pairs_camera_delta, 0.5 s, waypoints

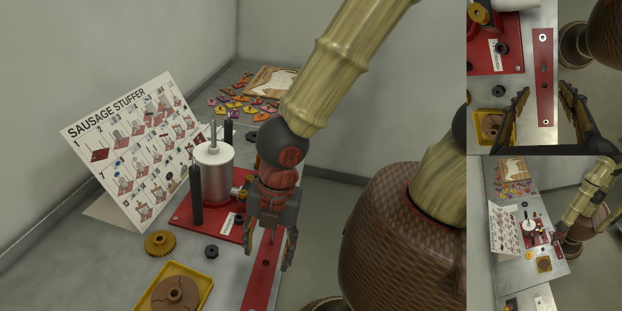R 72 206 583, -1 81 58, 95 19 -25, 67. Camera 560, 2 -81 -58

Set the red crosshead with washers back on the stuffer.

position x=+0 y=+28 z=+20
